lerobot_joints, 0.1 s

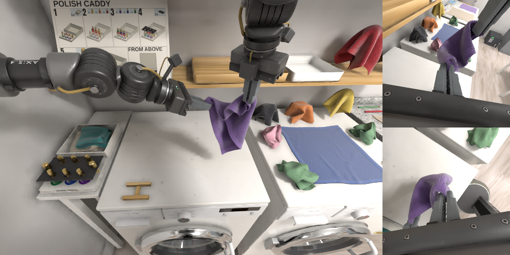R joints 146 14 -126 101 -68 43 34, 501 -179 334, 10 -10 -99, -73 -69 -1, 4. L joints 109 26 -103 108 -17 4 -75, 538 -69 290, 18 -88 -45, -98 -21 0, 3. Torso joints 703. Base. Head -3 41. Camera 135 -4 557, 75 -4 -66, -5 -100 0
{"right_j1.pos": 146.3, "right_j2.pos": 14.3, "right_j3.pos": -125.5, "right_j4.pos": 101.4, "right_j5.pos": -68.2, "right_j6.pos": 42.5, "right_j7.pos": 34.2, "right_grip.pos": 4, "left_j1.pos": 109.1, "left_j2.pos": 26.2, "left_j3.pos": -103.2, "left_j4.pos": 108.1, "left_j5.pos": -16.8, "left_j6.pos": 3.9, "left_j7.pos": -75.4, "left_grip.pos": 2, "t1.pos": 703.5, "forward.pos": 0.0, "left.pos": 0.0, "turn_left.pos": 0.0, "pan.pos": -3.0, "tilt.pos": 41.3}

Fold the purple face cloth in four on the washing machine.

{"right_j1.pos": 146.1, "right_j2.pos": 14.3, "right_j3.pos": -125.5, "right_j4.pos": 101.4, "right_j5.pos": -68.2, "right_j6.pos": 42.3, "right_j7.pos": 34.3, "right_grip.pos": 28, "left_j1.pos": 114.4, "left_j2.pos": 25.0, "left_j3.pos": -103.9, "left_j4.pos": 106.7, "left_j5.pos": -23.3, "left_j6.pos": 9.0, "left_j7.pos": -71.7, "left_grip.pos": 0, "t1.pos": 703.5, "forward.pos": 0.0, "left.pos": 0.0, "turn_left.pos": 0.0, "pan.pos": -2.9, "tilt.pos": 41.2}
